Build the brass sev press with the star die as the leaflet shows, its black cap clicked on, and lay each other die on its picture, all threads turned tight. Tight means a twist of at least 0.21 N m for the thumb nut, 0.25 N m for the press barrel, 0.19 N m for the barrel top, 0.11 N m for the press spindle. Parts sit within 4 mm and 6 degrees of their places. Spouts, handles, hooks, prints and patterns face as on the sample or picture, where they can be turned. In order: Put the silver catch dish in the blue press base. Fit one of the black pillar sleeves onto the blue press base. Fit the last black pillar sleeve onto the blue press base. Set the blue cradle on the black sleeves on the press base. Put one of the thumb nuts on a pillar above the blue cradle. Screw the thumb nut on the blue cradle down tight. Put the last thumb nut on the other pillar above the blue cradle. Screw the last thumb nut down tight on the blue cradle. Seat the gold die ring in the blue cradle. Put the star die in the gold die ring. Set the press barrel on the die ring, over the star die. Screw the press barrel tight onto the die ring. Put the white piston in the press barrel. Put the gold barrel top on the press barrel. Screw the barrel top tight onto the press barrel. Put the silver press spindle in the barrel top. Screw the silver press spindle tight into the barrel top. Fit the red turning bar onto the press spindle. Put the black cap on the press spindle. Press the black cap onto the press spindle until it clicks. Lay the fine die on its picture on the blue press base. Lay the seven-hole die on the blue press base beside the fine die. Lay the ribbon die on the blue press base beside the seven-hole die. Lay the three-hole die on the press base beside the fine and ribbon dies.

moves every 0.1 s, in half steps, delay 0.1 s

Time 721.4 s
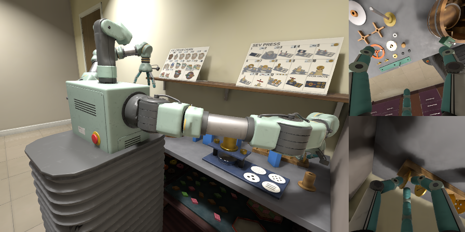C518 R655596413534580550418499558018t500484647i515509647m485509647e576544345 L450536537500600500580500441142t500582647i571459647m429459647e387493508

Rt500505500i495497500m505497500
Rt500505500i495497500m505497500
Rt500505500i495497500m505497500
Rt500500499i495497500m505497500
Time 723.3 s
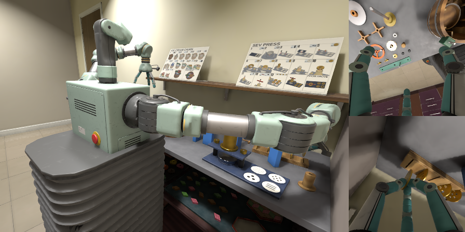C518 R653584413536580549417502556000t500491647i506504646m494504646e575541343 L450536537500600500580500441142t500582647i571459647m429459647e387493508

R427400457480466476500i488489491m512489491
R414412445479460468500
R406430435477452462500
R400444428481448459500
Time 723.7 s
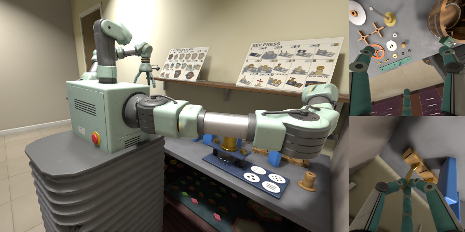C518 R641568405538579547410521537000t500491647i506504646m494504646e571537330 L450536537500600500580500441142t500582647i571459647m429459647e387493508

R399464424482442455500
R400482426488440454500m511488491e424536390 Le504502501
R401504434490440453500e418544397
R405520443494440454500
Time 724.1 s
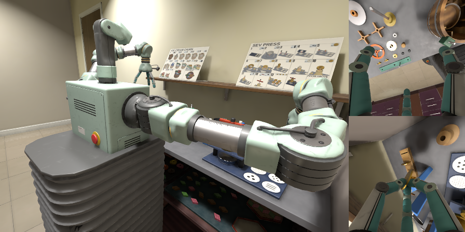C518 R624562392543573553413548503000t500491647i506504646m494504646e560540311 L450536537500600500580500441142t500582647i571459647m429459647e387493508

R412536454496440456500t500515492i489488492
R420546461499440457500
R428558471501440457500
R434566478503440458500e426554455
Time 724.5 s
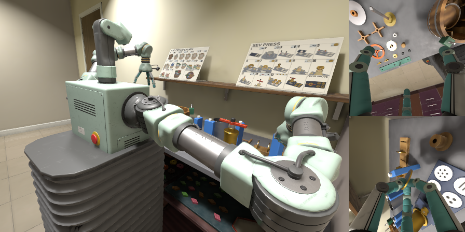C518 R609569385540564566433569474000t500491647i506504646m494504646e544548295 L450536537500600500580500441142t500582647i571459647m429459647e388493508

R440574487503442458500e440558470
R445576494505442460500e453562484
R452574498504446462500e466556493
R459570501505450466500t500515491i490488491m510488491
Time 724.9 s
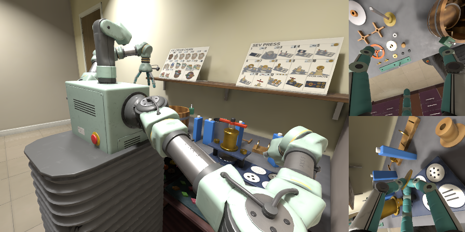C518 R599582383529554579464583457000t500490647i506504646m494504646e532558289 L450536537500600500580500441142t500582647i571459647m429459647e388493508

R466556503504460470500
R474544502503470477500
R484524502501482487500
hold
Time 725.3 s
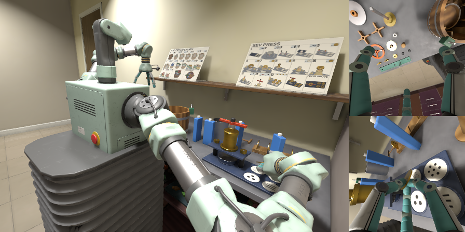C518 R593592384518548586488588454000t500490647i506503646m494504646e528566289 L450536537500600500580500441142t500582647i571459647m429459647e388493508

hold
Ri490488492m509489492
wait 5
R500496498
hold
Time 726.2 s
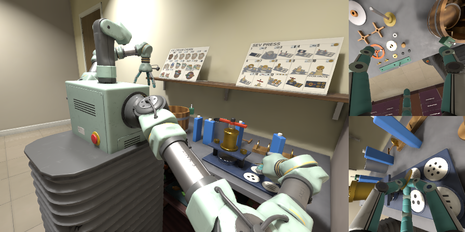C518 R593593384516548586490588453000t500490647i506503646m494504646e528567289 L450536537500600500580500441142t500582647i571459647m429459647e388493508

Rt500516491i491488492m508488493
hold
hold
R500512518506502499500
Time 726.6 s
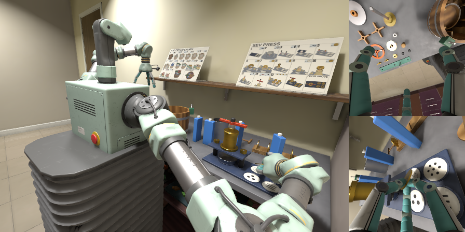C518 R593593384516548586490588453000t500490647i506503646m494504646e528567289 L450536537500600500580500441142t500582647i571459647m429459647e388493508

R502526536512506497500
R503538540514506497500
R500538529510506498500e502538516
R499526513
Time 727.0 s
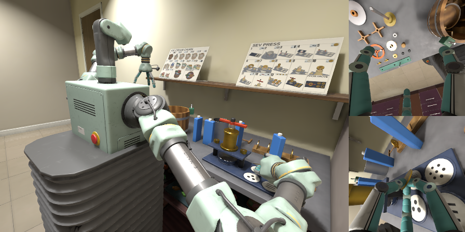C518 R594597389519543588490590458000t500490647i506503646m494504646e529570291 L450536537500600500580500441142t500582647i571459647m429459647e388493508

Rt500517491i492488493m508488493
R498500500
hold
hold
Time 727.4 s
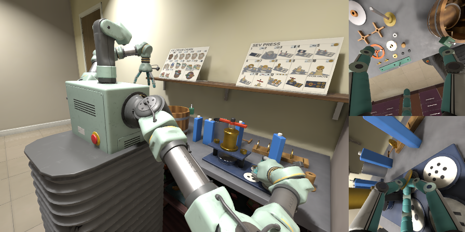C518 R594600390520542589490591460000t500490647i506504646m494504646e529574292 L450535537500600500580500441142t500582647i571459647m429459647e388493508

Rt500513493i493492495m506493495
Rt500504498i498497499m502497499
Rt500499500i501500500m499500500
Rt500498500i502501500m498501500
Rt500497500i503501500m497501500
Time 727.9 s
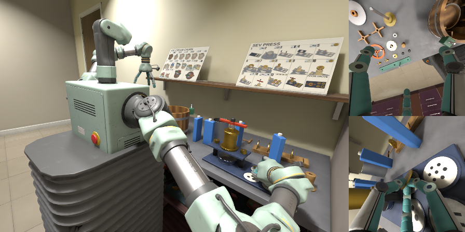C518 R594600390520542589490591460002t500489647i507504646m493504647e529574292 L450536537500600500580500441142t500582647i571459647m429459647e388493508

Rt500497500i504502500m496502500
Rt500495499i506503500m493503500
Rt500497499m495503500
hold
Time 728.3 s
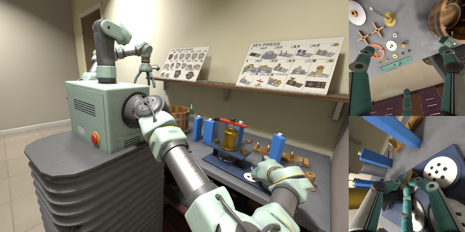C518 R594600390520542589490591460009t500486647i510506646m490506646e529574292 L450536537500600500580500441142t500582647i571459647m429459647e388493508

hold
Rm499500500
R498496498
hold
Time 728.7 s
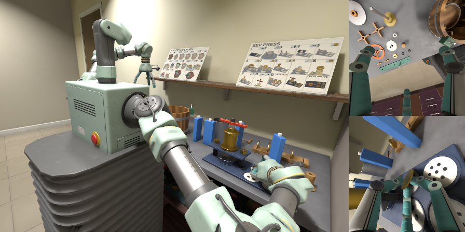C518 R594600390520542589490591460017t500483646i514508646m486509646e529574292 L450536537500600500580500441142t500582647i571459647m429459647e388493508

R497496497
R497494495
R496494493
R496494491
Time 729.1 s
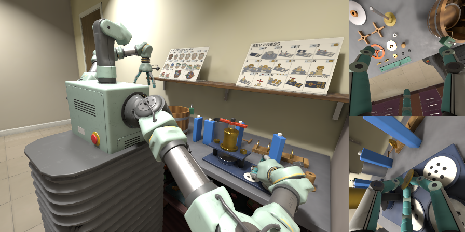C518 R594600390520542589490591460017t500483646i514508646m486508646e529574292 L450536537500600500580500441142t500582647i571459647m429459647e388493508

R495498489
R495500487
R495502487
R495502485
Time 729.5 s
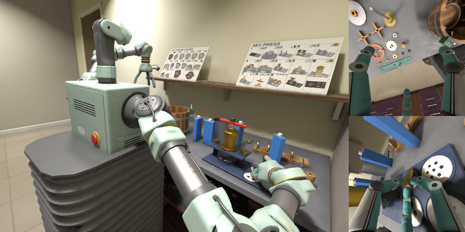C518 R594600388520542589490591460017t500483646i514508646m486508646e527574291 L450536537500600500580500441142t500582647i571459647m429459647e388493508

R494500483
R494496483
R494490483
R494482483i500501501
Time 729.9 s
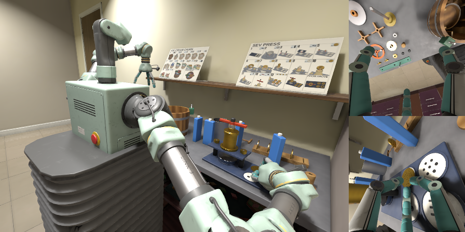C518 R593601386520542589490591460017t500483646i514507646m486508646e525574290 L450536537500600500580500441142t500582647i571459647m429459647e388493508

R494472483
R495464485
R495462487
R496466491
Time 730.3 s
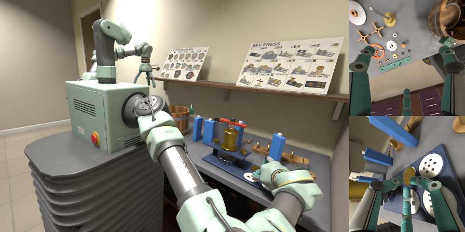C518 R592597383520542589490591460017t500483646i514508647m486508646e524572289 L450536537500600500580500441142t500582647i571459647m429459647e388493508

R497476495
hold
hold
hold
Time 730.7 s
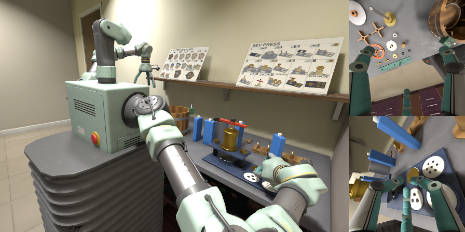C518 R592593382520542589490591460017t500483646i514508647m486508646e523570288 L450536537500600500580500441142t500582647i571459647m429459647e388493508

hold
R504492518492494483500t500498500i502501499m498501500e518498508
R512488536484486465500
R519482557476478446500i502501500
R523482567470476437500
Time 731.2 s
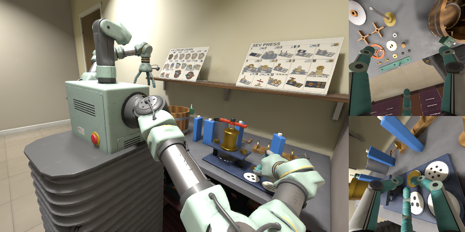C518 R594592385521544587502589454020t500482646i516509646m484509646e526570289 L450535537500600500580500441142t500582647i571459647m429459647e388493508

R523480575465472436500e579446532
R522480581464470438500e587440542
R520480590461470443500e596432554
R519482596458470448500e604426571
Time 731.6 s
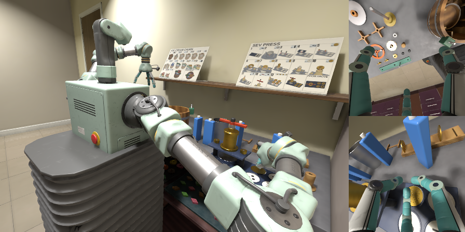C518 R598589398525553581542570442022t500481646i516510647m484509646e538562294 L450536537500600500580500441142t500582647i571459647m429459647e388493508

R517480605457470452500
R517480613454470459500
R518480619453472465500
R523480622452476470500
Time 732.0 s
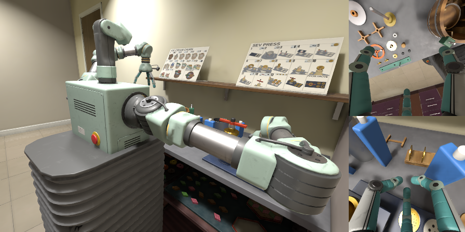C518 R602587416527566570568538438022t500481646i516510647m484509646e556548307 L450536537500600500580500441142t500582647i571459647m429459647e388493508

R529478612457482473500
R533474601461486474500
R530474577469488478500e541438618
R523476558476490483500e525446595
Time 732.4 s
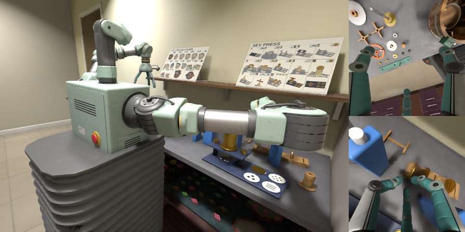C518 R608585435532578555579510440022t500481646i516510647m484509646e571534332 L450536537500600500580500441142t500582647i571459647m429459647e388493508

R513484532e513466557
R505490513495498495500
hold
hold
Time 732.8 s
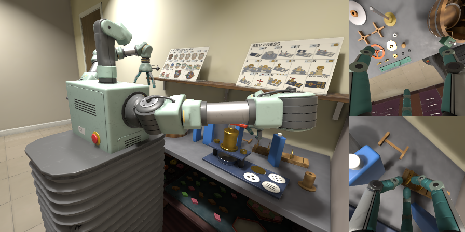C518 R610582441534580549582500442022t500481646i516510647m484509646e574527343 L450536537500600500580500441142t500582647i571459647m429459647e387493508

hold
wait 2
R515510501
R529526502500502498500
R537546502
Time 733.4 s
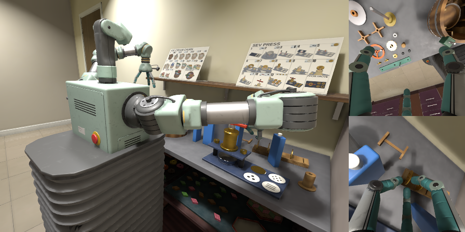C518 R611583441534580549582501442022t500481646i516510647m484509646e574528343 L450536537500600500580500441142t500582647i571459647m429459647e387493508

R531556503500502498500
R519556502
R506546501
R500528498
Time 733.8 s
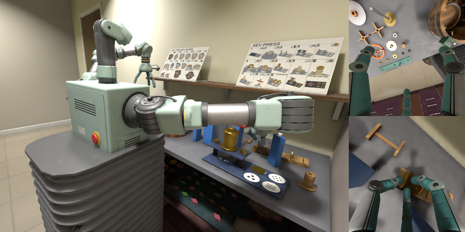C518 R617592442535580548581500441022t500481646i516510647m484509646e576531347 L450536537500600500580500441142t500582647i571459647m429459647e387493508

hold
hold
hold
Rt500504500i496498500m503498500
Rt500505500i495497500m504498500
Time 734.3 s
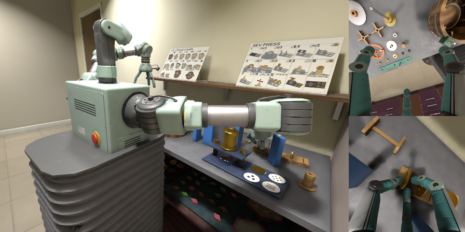C518 R617596442536580549581500441022t500481646i516510647m484509646e576532347 L450536537500600500580500441142t500582647i571459647m429459647e387493508

Rt500505500i495497500m504498500
R498496500t500505500i495497500m504498500
Rt500505500i495497500m504497500
Rt500505500i495497500m504497500
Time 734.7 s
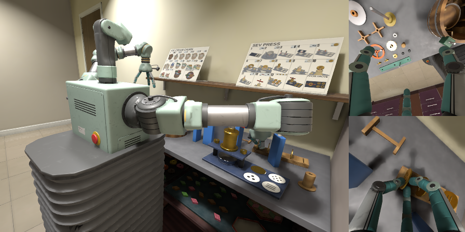C518 R617596442536580549581500441011t500487647i511507647m488507647e576532347 L450536537500600500580500441142t500582647i571459647m429459647e387493508

Rt500500499i494497499m505497500
Rt500501500i496497499m501499500
Rt500506497i493495495m506496496
Rt500513494i490492492m511493492
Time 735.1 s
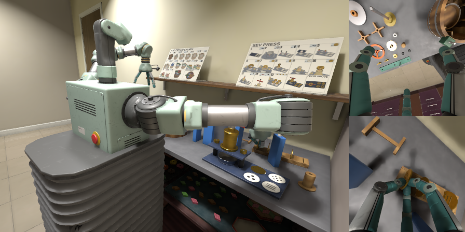C518 R617596442536580549581500441004t500488647i507505647m491505647e576532347 L450536537500600500580500441142t500582647i571459647m429459647e387493508

Rt500515492i486490489m515491489
Rm513491491
Ri487490491
hold
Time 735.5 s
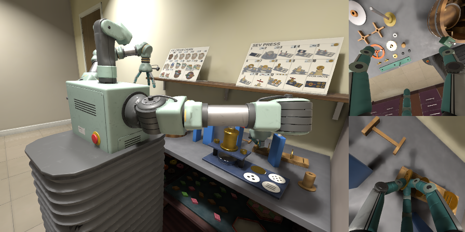C518 R617596442536580549581500441000t500490646i505504646m493504645e576532347 L450536537500600500580500441142t500582647i571459647m429459647e387493508

Ri488490491
hold
R498494498
R498480498500502500500
R495462497
R492442492504502501500
R484432481509504504500i489489491m511490492
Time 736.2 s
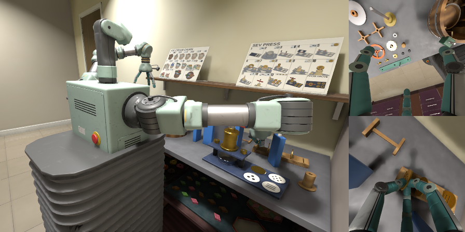C518 R617594442536580548581500441000t500490646i505504646m493504645e576531347 L450536537500600500580500441142t500582647i571459647m429459647e387493508

R471424461516508509500
R458424442526514515500
R447432420535520521500
R443446402540524524500
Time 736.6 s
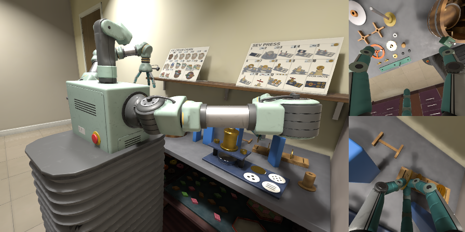C518 R613582436535577553578508438000t500490646i505504646m493504645e573531337 L450536537500600500580500441142t500582647i571459647m429459647e387493508

R447466389543528529500
R453482381544530533500e416588371
R462502377545534537500t500514492i490488491
R471518377544538541500
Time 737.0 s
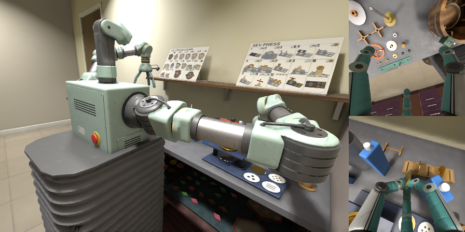C518 R604575419533567566563536432000t500490646i505504646m493504645e561543314 L450535537500600500580500441142t500582647i571459647m429459647e387493508

R481534379543542546500
R490540379541544548500e389592426
R494550382540544551500i490488492m510490492e391590442
R499554385540542551500e397586459
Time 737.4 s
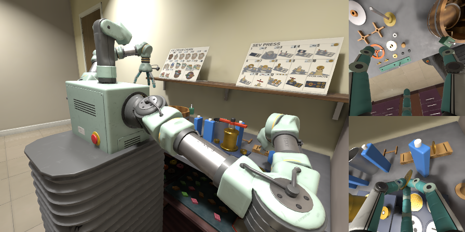C518 R600579398534557575533567434000t500490646i505504646m493504645e542560296 L450535537500600500580500441142t500582647i571459647m429459647e388493508

R501556395538538549500e410572473
R504550407532536544500e422560482
R504542425526528535500
R502530444520522526500
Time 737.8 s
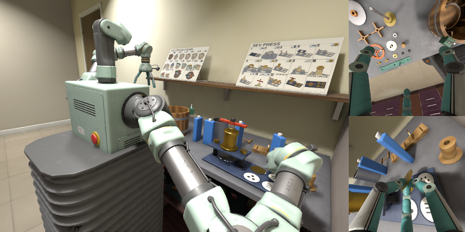C518 R601589379536550579496585448000t500490646i505504646m493504645e525574290 L450536537500600500580500441142t500582647i571459647m429459647e388493508

R501518467512512516500
Rt500515492i491488492m509490493
R499500494500502502500
hold
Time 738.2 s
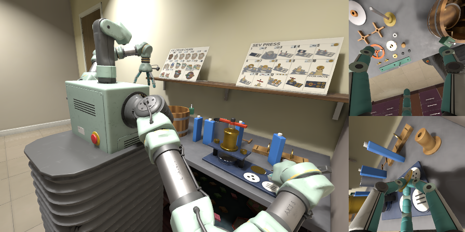C518 R602593372538547580480588458000t500490646i505504646m493504645e519578290 L450536537500600500580500441142t500582647i571459647m429459647e388493508

hold
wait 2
R503504514502500498500
R510512526505502497500t500515491i492488493m508489493
R514520536507502494500
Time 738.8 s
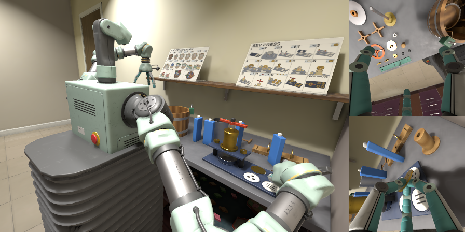C518 R602593372539547579480588458000t500490646i505504646m493504645e519578290 L450536537500600500580500441142t500582647i571459647m429459647e388493508

R516524533507504494500
R509526523
R505522511
R498514502502500500500
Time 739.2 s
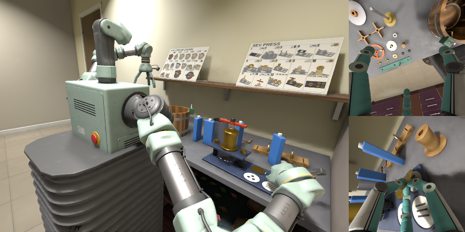C518 R605598378541543580482590461000t500490646i506504646m493503645e522582293 L450536537500600500580500441142t500582647i571459647m429459647e388493508

hold
hold
Rt500516491i493488493m507489494
hold
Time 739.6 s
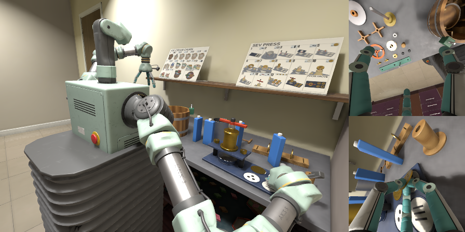C518 R605600378541542581482591462000t500490646i506504646m493503645e521583293 L450536537500600500580500441142t500582647i571459647m429459647e388493508

Rt500512493i494493495m506493495
Rt500504498i498497498m502497498
Rt500499500i501500500m499500500
Rt500498500i502501500m498501500
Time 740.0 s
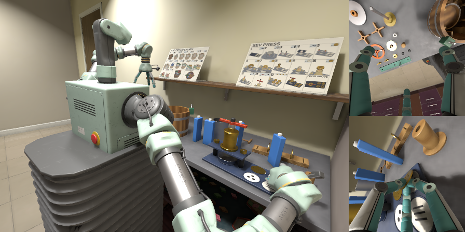C518 R605600378541542581482591462001t500490646i506504646m493504645e521583293 L450536537500600500580500441142t500582647i571459647m429459647e388493508

Rt500497500i503501500m497501500
Rt500497500i504502500m496502500
Rt500496499i508504500m495503500
Rt500498500i506503501m496503501
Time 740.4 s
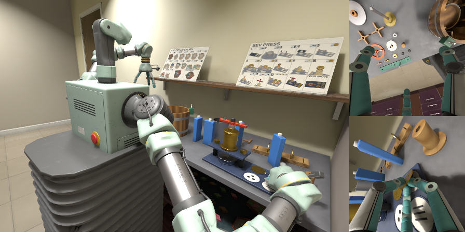C518 R605600378541542581482591462007t500486647i508506646m490505645e521583293 L450536537500600500580500441142t500582647i571459647m429459647e388493508

Rt500499500m497502501
Rm498501501
hold
hold
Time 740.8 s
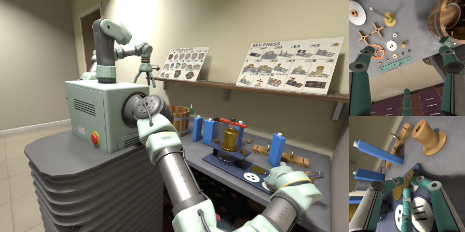C518 R605600378541542581482591462016t500484647i514509647m486508646e521583293 L450536537500600500580500441142t500582647i571459647m429459647e388493508

hold
R497496497
R497494495
R494494493e496506501
R494494491
